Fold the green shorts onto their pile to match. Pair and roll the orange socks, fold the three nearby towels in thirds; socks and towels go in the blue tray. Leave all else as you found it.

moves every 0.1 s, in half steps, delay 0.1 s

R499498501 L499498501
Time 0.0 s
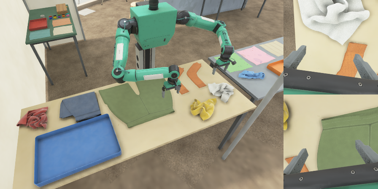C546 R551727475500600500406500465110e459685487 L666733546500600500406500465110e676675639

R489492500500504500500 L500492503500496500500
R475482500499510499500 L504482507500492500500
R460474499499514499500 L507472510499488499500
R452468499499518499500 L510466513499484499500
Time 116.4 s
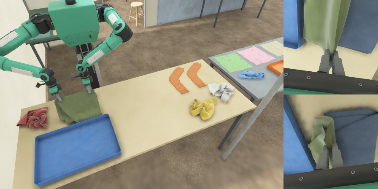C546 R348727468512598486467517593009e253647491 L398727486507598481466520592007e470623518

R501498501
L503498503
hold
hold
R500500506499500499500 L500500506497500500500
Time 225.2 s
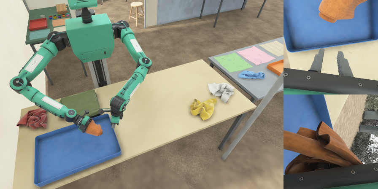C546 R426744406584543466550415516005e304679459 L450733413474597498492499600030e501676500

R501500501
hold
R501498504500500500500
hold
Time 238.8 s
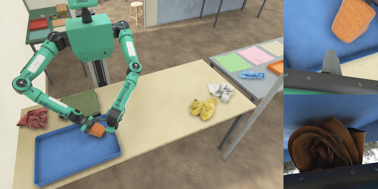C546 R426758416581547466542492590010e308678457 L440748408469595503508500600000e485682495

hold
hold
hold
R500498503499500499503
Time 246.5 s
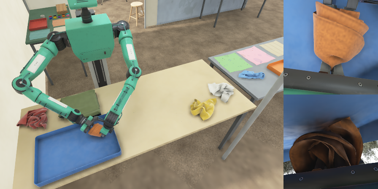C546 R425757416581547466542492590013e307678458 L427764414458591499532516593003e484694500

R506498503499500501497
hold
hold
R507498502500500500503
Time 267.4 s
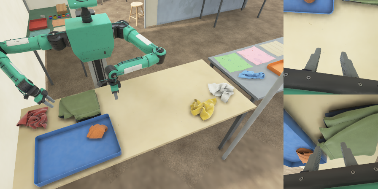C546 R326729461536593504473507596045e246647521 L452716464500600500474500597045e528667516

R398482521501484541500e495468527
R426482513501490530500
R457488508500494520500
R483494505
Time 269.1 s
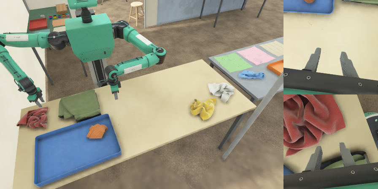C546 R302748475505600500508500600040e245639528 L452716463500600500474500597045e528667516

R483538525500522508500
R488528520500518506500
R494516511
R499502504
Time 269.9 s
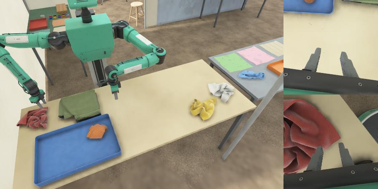C546 R299757479501600500521500598036e245640525 L452716464500600500474500597045e528667516

R498542510
R497546508
R500538506
R500526503
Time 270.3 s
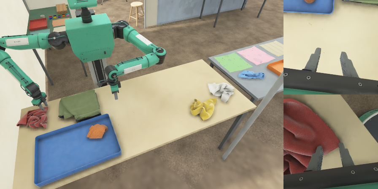C546 R299766480501600500521500598036e246645521 L451716463500600500474500597045e528667516

R500516503
R500512503
hold
hold
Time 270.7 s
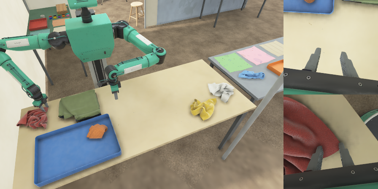C546 R299767480500600499521500598037e246646520 L452716464500600500474500597045e528667516

hold
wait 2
R500504503501500501490
R500504503501500501490
hold
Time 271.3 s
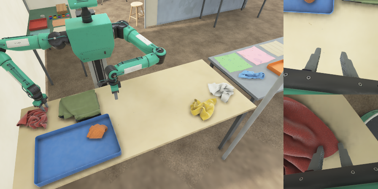C546 R299767480500600500521500598027e246646519 L452716464500600500474500597045e528667516

R501504504
R501504504501500499493
hold
hold
hold
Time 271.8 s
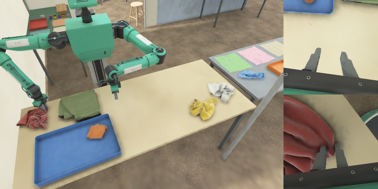C546 R299767480500600500521500598020e246646520 L452716463500600500474500597045e528667516

R501504504500500500492
hold
R501504504501500501494
R500504503501500501494
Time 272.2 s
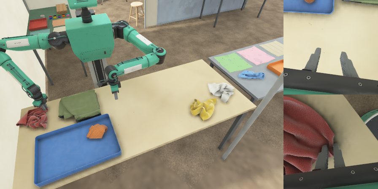C546 R299767480500600500521500598006e246646519 L452716464500600500474500597045e528667516

hold
hold
hold
R500504503500500500490
hold
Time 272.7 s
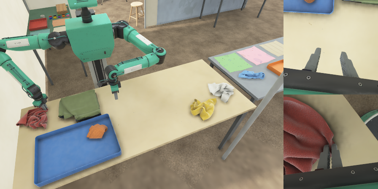C546 R299767480500600500521500598004e246646519 L452716464500600500474500597045e528667516

hold
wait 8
R499492501
R499478499
R497460494
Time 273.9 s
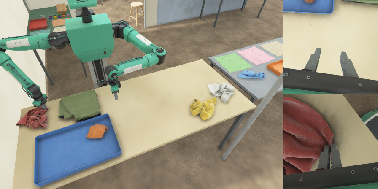C546 R298766480500600500521500598004e246645520 L452716463500600500474500597045e528667516

R495444491
R495436489e492478535
R496434484500496500500e494484534
R498426474500490500500e497480525
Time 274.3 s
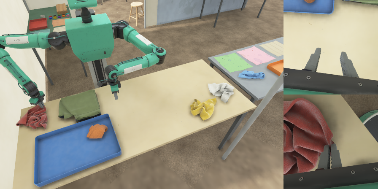C546 R297755477500600500520500598004e245640528 L452716464500600500474500597045e528667516

R498420466500484500500e498482521
R499420462500480500500
R501424460500478500500
R501440469500482500500
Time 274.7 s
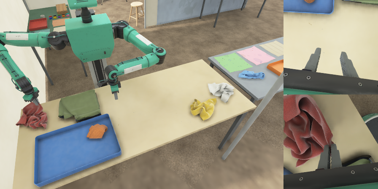C546 R296736468500600500506500600004e245636532 L452716463500600500474500597045e528667516

R500460480500488500500
R500480492500494500500
R501492499
R503498503500498500500
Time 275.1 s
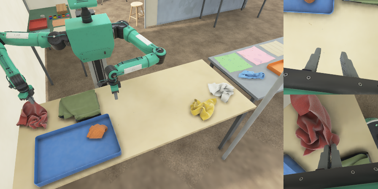C546 R296731465500600500501500600004e245636532 L452716463500600500474500597045e528667516

hold
hold
hold
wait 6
R501488499497496500500
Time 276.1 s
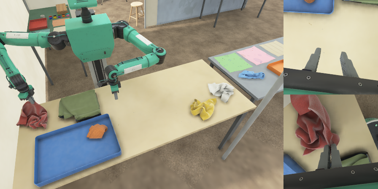C546 R296731465500600500500500600004e245636532 L452716463500600500474500597045e528667516

R502476493494494500500
R504458487493490498500
R505442482492486500500
R505426476489484500500
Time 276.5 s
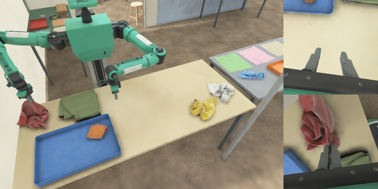C546 R297721462501600495492505600004e244635535 L452716463500600500474500597045e528667516

R506416472484482498500e497502523
R508408468483480497500
R509404466482478495500
R511402465482480495500
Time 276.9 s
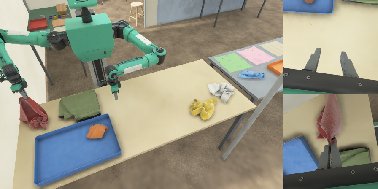C546 R298701454505598482478518596004e244635540 L452716463500600500474500597045e528667516

R512404463480482494500
R513408465480484494500
R513414468480486494500e499514496
R513424471480490494500e499516493 L504498504499500501500
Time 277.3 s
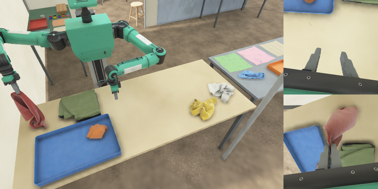C546 R301682446511595470469532589004e244636541 L452716463500600500474500597045e528667516

R516430471480492494500e497514491 L506498506499498504500
R523430472479494493500e499512487 L514500509497498511500
R526428472478496491500e500514483 L522502515494498517500
R530426471476496490500 L532504519493496521500
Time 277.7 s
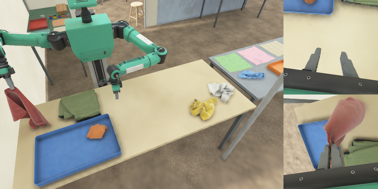C546 R305667439518588456467547582004e243639539 L455717465491600497473500596045e533669521

R533426471475496488500 L535504522492496527500
R536428471472496488500 L538504522491496531500
R537428472472496488500 L541504522489496532500
R537430475472496488500 L545504523488496534500
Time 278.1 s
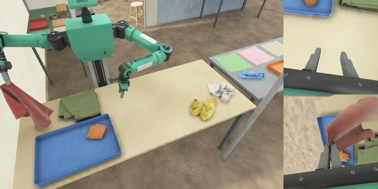C546 R312652433526576441470565570004e244642534 L463718469469594490470500595045e545674538

R536436477475496488500 L543502525488496534500
R534440478476496490500 L541502525488494534500
R530446479479498490500 L539502523488496531500
R527454485480498491500 L535502519491496525500
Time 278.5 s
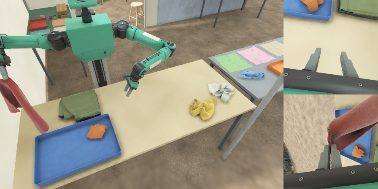C546 R319640427532564430474577558004e244644529 L472719474448583481467500594045e553678559

R521462488485498493500 L531502515493496521500
R516472493489500494500 L522500512494498517500e511496543
R510482496493500496500 L514500509496498510500
R504492499496500499500 L506498506499498504500
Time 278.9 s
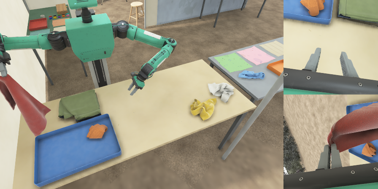C546 R322635426535558426476581553004e245644526 L476719475440577478465500594045e555678569

hold
R500498503
hold
hold
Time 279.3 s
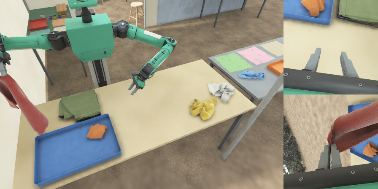C546 R322635425535558426476582552004e245644526 L477719476440577477465500594045e555678569

hold
hold
hold
hold
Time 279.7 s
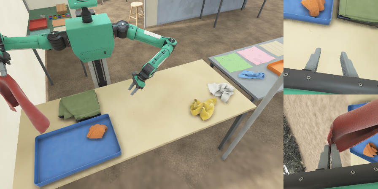C546 R322635425535558426476582552004e245644526 L477719476440577477465500594045e555678569

hold
R501498504497500500500
hold
hold
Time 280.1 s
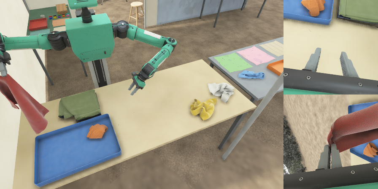C546 R322635425535557426476582552004e245644527 L477719476440577477465500594045e555678569

hold
hold
hold
hold
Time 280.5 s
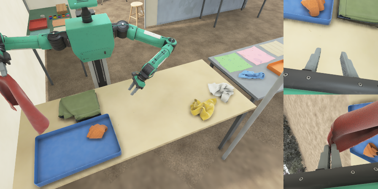C546 R322635425535557426476582552004e245644527 L477719476440577477465500594045e555678569

R500496503
hold
hold
hold
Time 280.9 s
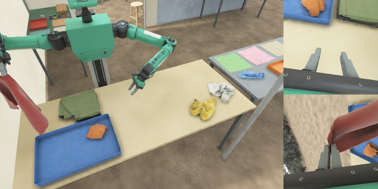C546 R322635425535557426476582552004e245644527 L477719476440577477465500594045e555678569

hold
hold
hold
hold
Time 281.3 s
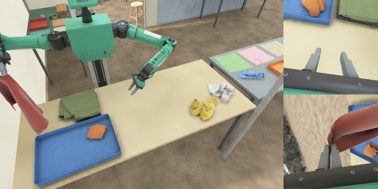C546 R322635425535557426476582552004e245644527 L477719476440577477465500594045e555678569

hold
hold
hold
R521488505
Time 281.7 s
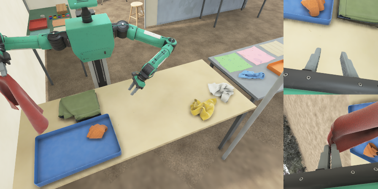C546 R322635425535557426476582552004e245644527 L477719476440577477465500594045e555678569

R545476507
R572468508
R589464512
R593472516 L501500501499500501500
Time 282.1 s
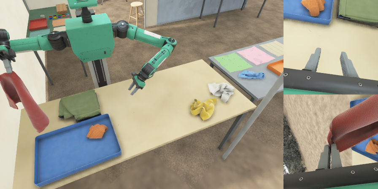C546 R338629427535557426476582552004e250649508 L477719476440577477465500594045e555678569

R592484517e557512395 L503498503e499502499
R592492520 L506494506499500504500
R593496522499498499500 L507490507497500506500
R599500522 L511490506497500508500
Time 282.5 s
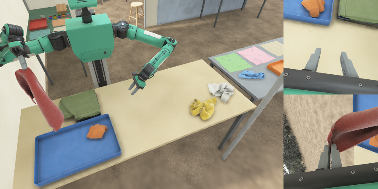C546 R359628430535557426476582552004e263651486 L478718476437574476465500594045e556678571

R603502523499496499500 L514488506496500510500
R606502523 L517488509494500511500
R606500526499496501500e596488421 L515486510494500514500
R606500526499496501500e597480431 L518484510495500515500
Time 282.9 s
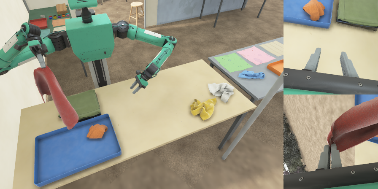C546 R379628434537558427474582551004e282649467 L481716477432568474465500594045e557677577

R604500525499494499500 L518484510493500515500
R599502524 L520482509493500515500
R592502523499496499500 L518484510494500514500
R583500523499496499500 L517484509496500513500
